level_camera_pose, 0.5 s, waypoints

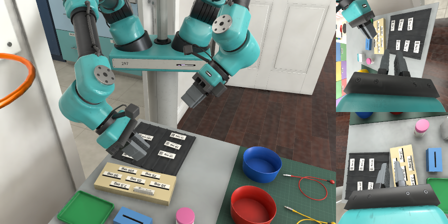R -72 472 487, 71 68 -18, -26 1 -97, 15. L 59 401 609, -68 69 -24, 35 60 72, 15. Camera 1332, 0 59 81, 100 0 0
R482618372571568482474501403015 L515600402432569476535560572015

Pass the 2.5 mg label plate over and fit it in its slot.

done
